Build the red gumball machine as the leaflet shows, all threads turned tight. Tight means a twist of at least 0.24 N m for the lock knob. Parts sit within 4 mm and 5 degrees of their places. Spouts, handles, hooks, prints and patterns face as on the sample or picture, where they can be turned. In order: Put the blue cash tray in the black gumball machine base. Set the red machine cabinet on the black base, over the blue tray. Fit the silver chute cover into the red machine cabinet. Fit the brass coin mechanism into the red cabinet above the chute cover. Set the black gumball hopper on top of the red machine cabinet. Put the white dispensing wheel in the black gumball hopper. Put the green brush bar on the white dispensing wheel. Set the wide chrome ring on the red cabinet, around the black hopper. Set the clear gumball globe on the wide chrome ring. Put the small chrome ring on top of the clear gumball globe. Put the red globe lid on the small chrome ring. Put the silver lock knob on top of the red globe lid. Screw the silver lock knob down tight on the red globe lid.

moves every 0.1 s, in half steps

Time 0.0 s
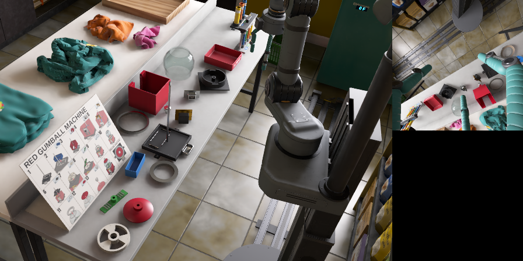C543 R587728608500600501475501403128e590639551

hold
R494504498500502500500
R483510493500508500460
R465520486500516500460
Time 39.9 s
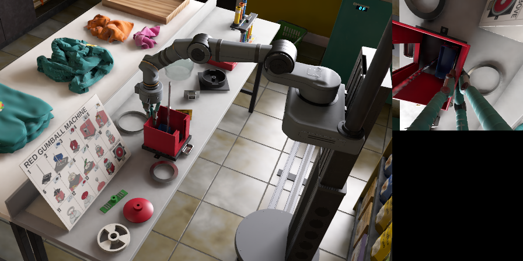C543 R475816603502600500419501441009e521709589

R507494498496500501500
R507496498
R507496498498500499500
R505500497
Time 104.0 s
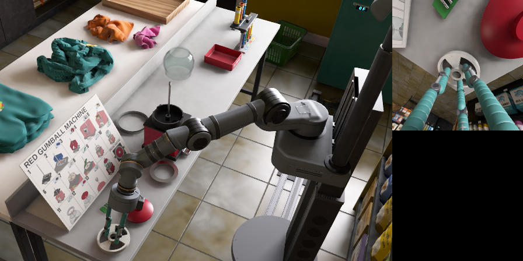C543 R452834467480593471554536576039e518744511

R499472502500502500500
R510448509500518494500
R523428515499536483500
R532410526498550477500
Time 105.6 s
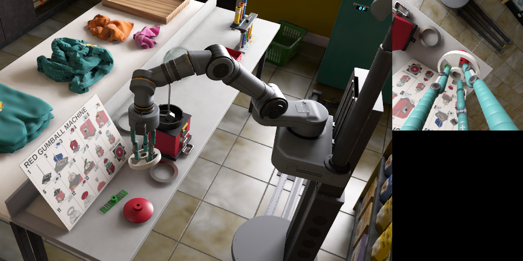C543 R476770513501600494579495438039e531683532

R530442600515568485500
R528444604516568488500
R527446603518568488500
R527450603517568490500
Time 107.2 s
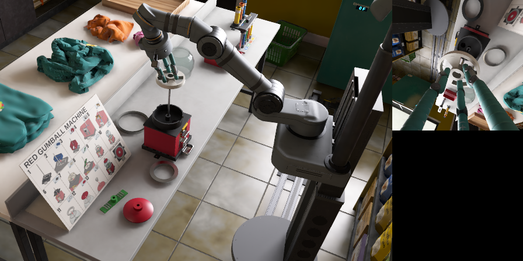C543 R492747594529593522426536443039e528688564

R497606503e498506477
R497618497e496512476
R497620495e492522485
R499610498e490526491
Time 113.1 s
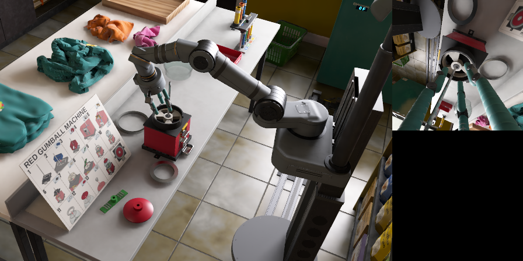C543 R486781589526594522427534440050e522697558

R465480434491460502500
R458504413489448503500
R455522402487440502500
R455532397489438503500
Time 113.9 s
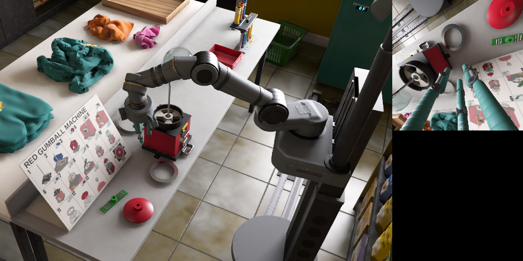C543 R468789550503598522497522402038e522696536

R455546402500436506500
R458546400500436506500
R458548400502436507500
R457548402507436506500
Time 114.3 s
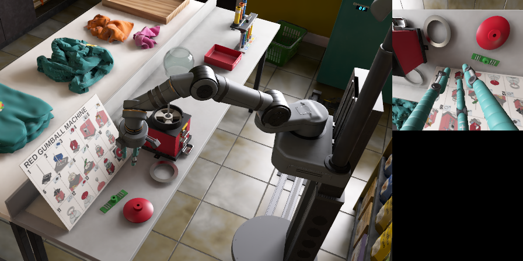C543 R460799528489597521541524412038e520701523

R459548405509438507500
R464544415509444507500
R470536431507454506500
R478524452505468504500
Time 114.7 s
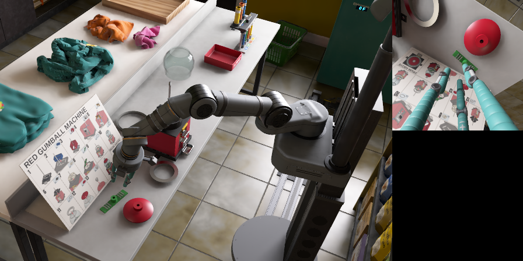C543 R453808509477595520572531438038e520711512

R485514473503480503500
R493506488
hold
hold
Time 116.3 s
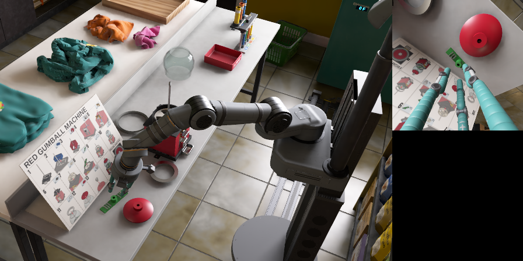C543 R451817506474595519577533445038e520720509

R500528500e500530500
hold
hold
hold
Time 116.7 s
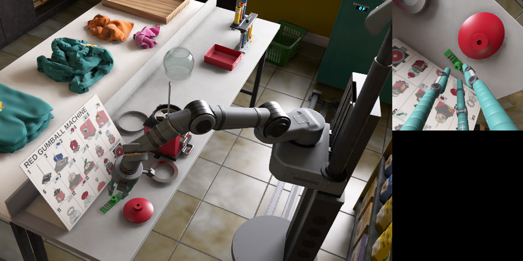C543 R451820506474595519577533445038e520723509

R499502502
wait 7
R501500498
hold
hold
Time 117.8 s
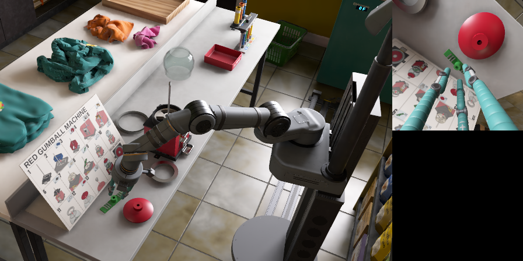C543 R451820506474595519577533445038e520723509

hold
R500508500
R498518501
R493532502
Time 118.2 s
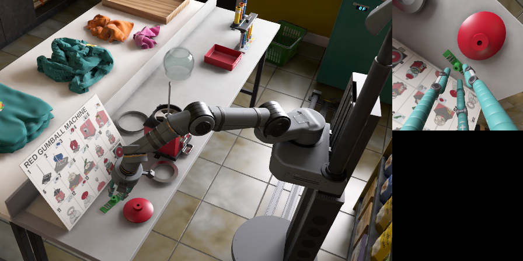C543 R450823506474595519577533445038e519725509

R488544505500498500500
R488552505
R491550504
R494538500
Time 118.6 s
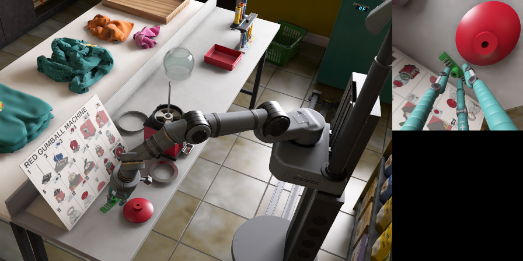C543 R448833507474595519577532445038e517735510

R496522501
R498510501
R499506502500500500480
hold
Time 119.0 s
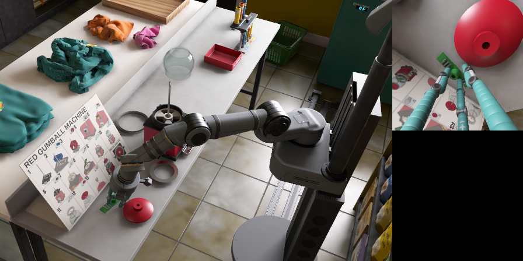C543 R448835507474595519577532445035e517738510

hold
hold
R498502501
hold
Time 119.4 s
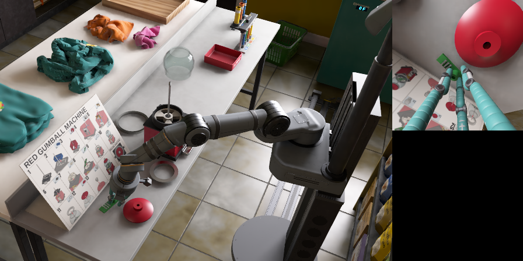C543 R448835507474595519577532445026e517738510

hold
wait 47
R500500500
R500490500
R500476500498504501500
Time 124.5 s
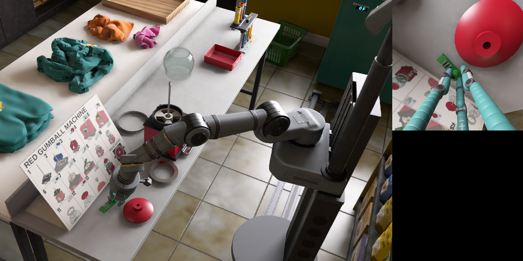C543 R448834507474595519577533445026e517737510

R503460503493518504500
R506448508486536506500
R512442518481550507500
R517438528477560506500
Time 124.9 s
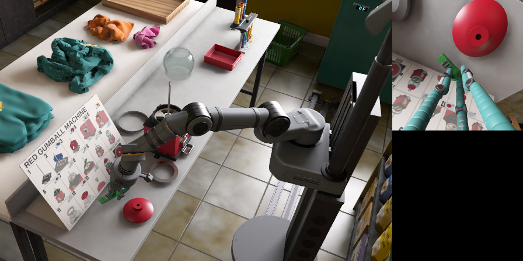C543 R449824509474595516560529426026e518726512

R519436535475564507500
R522438538476566505500
R524442540476566505500
R524444540478566504500
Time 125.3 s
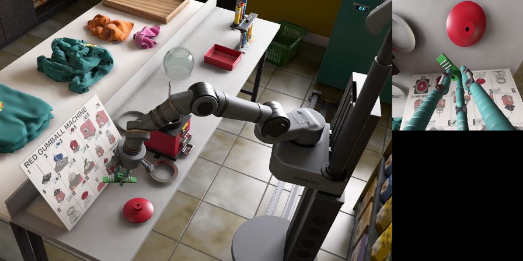C543 R453811517475596510517515403026e522710519

R525444543478566504500
R525446543477566502500
R525446545477566502500e527460531
R524448546477564500500
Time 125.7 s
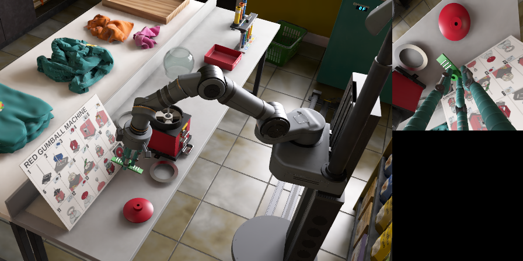C543 R458799526477597505468497405026e528699527

R527448545479564500500
R526448547480566498500
R526448547478566498500
R526450547478566496500
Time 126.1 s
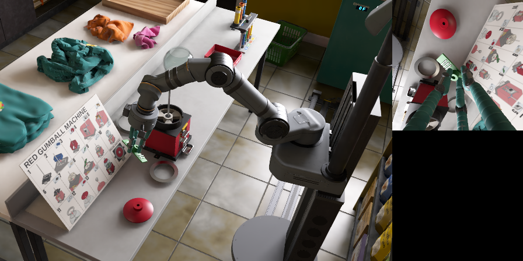C543 R464787536478598500427484433026e534692534

R528452548478566496500
R526450547479566494500
R526450547479566494500
R525452549481566493500
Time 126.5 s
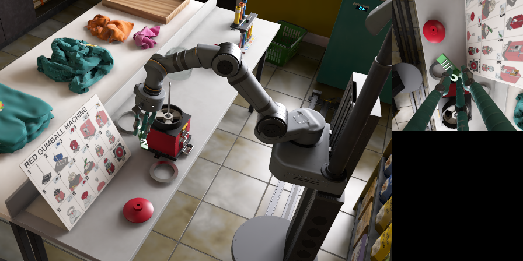C543 R469777546480598494404479479026e540687541

R527452549481566493500
R527452549480564490500
R527452549480564490500
R525452549480566490500
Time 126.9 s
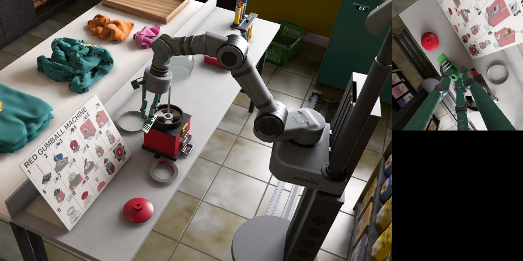C543 R475767556482598489404485523026e544683548

R527452549481566488500
R527454549481566486500
R527454551481566486500
R527456551481566486500
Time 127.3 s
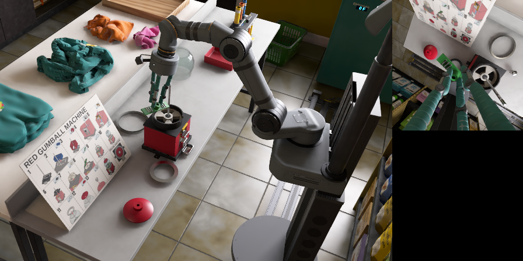C543 R481756568483597483431501572026e547682556

R529456552482564484500
R529456552482564484500
R529460552482564482500
R530462554482564482500
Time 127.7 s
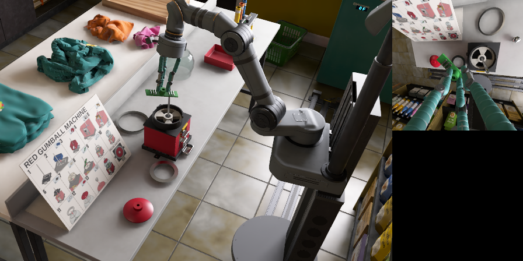C543 R487746579485596478474518595026e548682565

R530466556483564480500
R530474556483562480500
R526492547484554483500
R519508535487544486500
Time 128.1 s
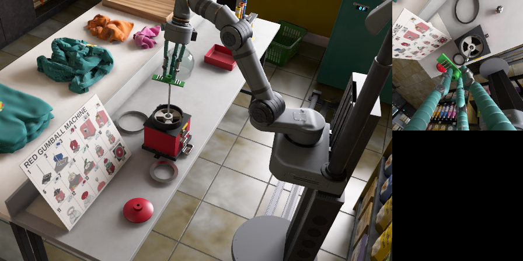C543 R493741591486595472521530593026e549684576

R511516520493530490500
R506516508496518493500
R501510502499508496500
hold
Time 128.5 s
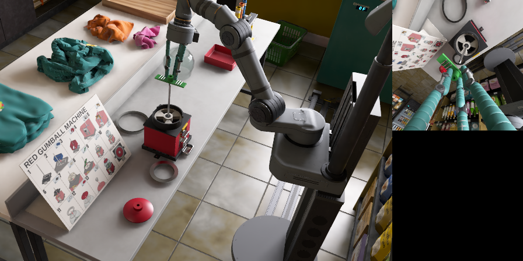C543 R495744594487595470537532587026e549685579

R500500500500500500500
hold
hold
hold
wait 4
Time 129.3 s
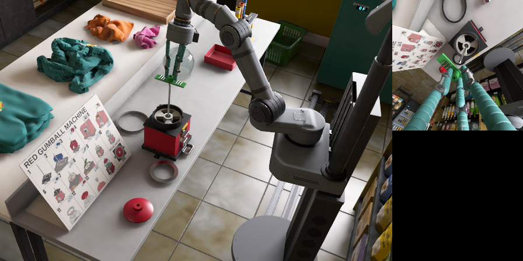C543 R495744594487595470537532587026e549685579

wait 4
R498502506
R499504512
R498508520499500502500
R497510526
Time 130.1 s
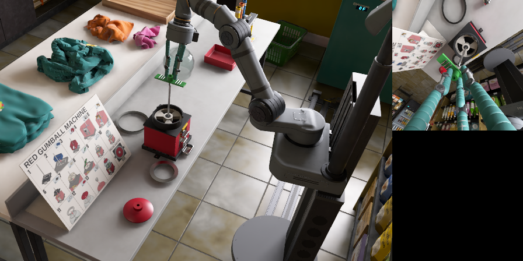C543 R495745596487595470537532587026e548686580

R496512520501500502500
R497510510
R500506500
R500502500
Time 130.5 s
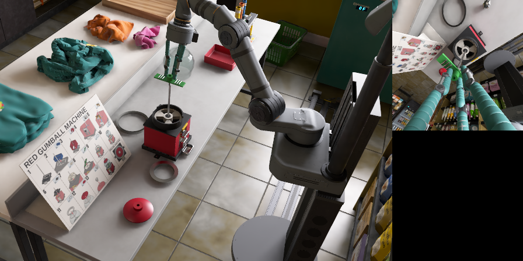C543 R494747599486595471536532587026e548687582

hold
hold
hold
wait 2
R500506500
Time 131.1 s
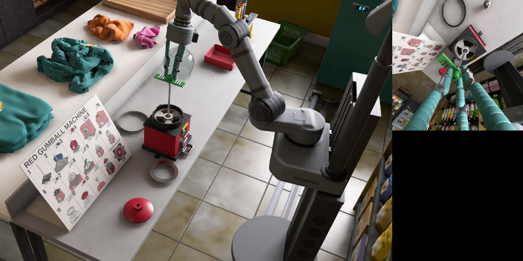C543 R494747599486595471537532587026e548687582

R500510500
R500510500
R500510500
R500510500
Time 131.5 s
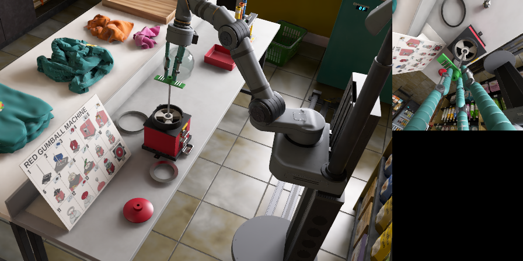C543 R494749599486595471537532587026e548688581

R500510500
R500510500
R500510500
R500510500
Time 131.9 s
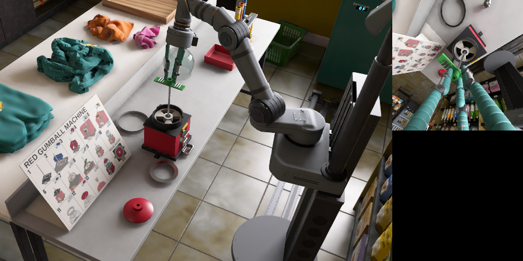C543 R494751599486595471537532587026e548688581

R500508500
R501508498
R500510500
R500510500
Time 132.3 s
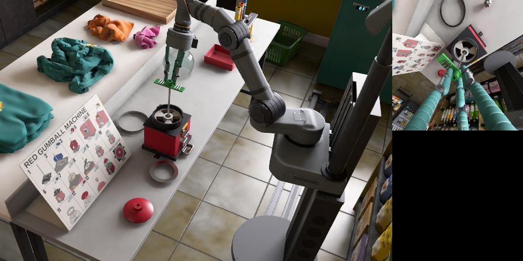C543 R494754599486595471536532587026e548688581

R500508500
R500504500
hold
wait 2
R500508500
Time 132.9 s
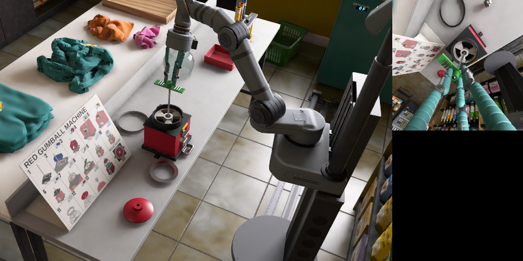C543 R494755599486595471537532587026e548689580

R500518500
R498536499
R499552502
R499568502e489528495
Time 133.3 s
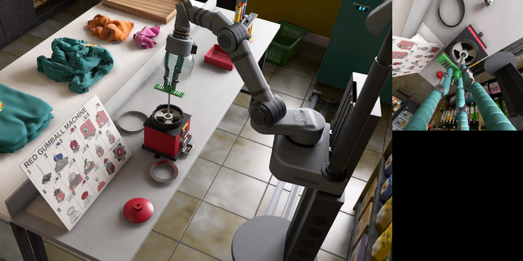C543 R494762599486595471536533587026e547690580

R499578502e488530497
R498584499
R498582501
R498574501501498498500
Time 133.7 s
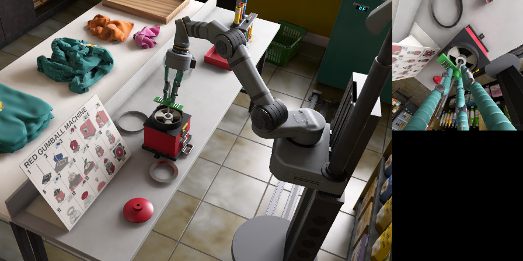C543 R494779599486595471537533587026e545697579

R499562502
R499542502
R498524499
R498510499
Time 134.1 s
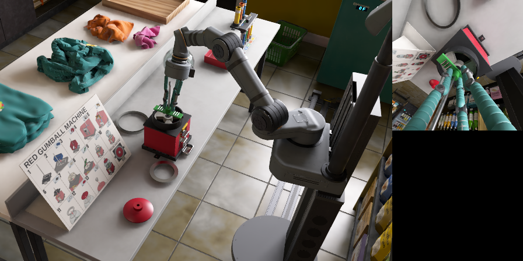C543 R494789599487595471536532588026e543701581

hold
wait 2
R499502502
R499504502
R499508502
